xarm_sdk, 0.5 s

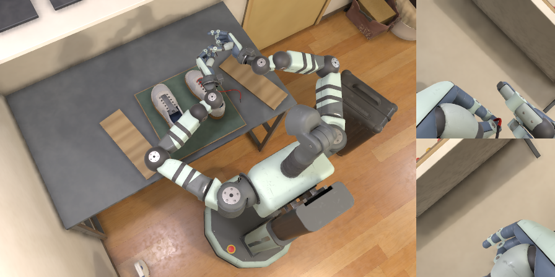R 588 -19 1171, 48 88 -1, 88 -48 0, 33, tips 15 10 105, 13 74 106, 5 37 57, -8 35 49. L 583 -26 1129, 51 -85 12, -86 -51 1, 0, tips 13 -36 104, 14 -44 106, 5 -37 56, -8 -35 50. Base. Camera -35 455 2260, 26 -23 -94, -52 -85 6
right.set_servo_cartesian([588.2, -19.3, 1170.5, -146.3, -89.6, 27.9])
right.set_gripper_position(347)
right.move_thumb(15.0, 10.1, 105.3)
right.move_index(12.7, 73.9, 106.4)
right.move_middle(5.2, 37.2, 57.4)
right.move_ring(-8.2, 34.9, 49.5)
left.set_servo_cartesian([583.4, -26.3, 1129.2, 2.8, -83.2, 117.8])
left.set_gripper_position(0)
left.move_thumb(12.9, -35.7, 104.5)
left.move_index(14.0, -44.1, 105.7)
left.move_middle(5.2, -36.7, 55.7)
left.move_ring(-8.3, -34.8, 49.9)
base.move(0.0, 0.0, 0.0)

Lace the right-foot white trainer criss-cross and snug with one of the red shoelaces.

right.set_servo_cartesian([588.2, -19.4, 1170.4, -152.3, -89.6, 33.9])
right.set_gripper_position(634)
right.move_thumb(13.4, -10.2, 103.7)
right.move_index(12.4, 88.2, 103.8)
right.move_middle(4.7, 36.5, 62.0)
right.move_ring(-8.3, 33.8, 55.3)
left.set_servo_cartesian([583.3, -26.3, 1129.3, 2.8, -83.2, 117.8])
left.set_gripper_position(5)
left.move_thumb(13.0, -42.9, 102.1)
left.move_index(14.7, -37.5, 102.9)
left.move_middle(5.2, -36.7, 55.6)
left.move_ring(-8.3, -34.6, 50.0)
base.move(0.0, 0.1, 0.0)
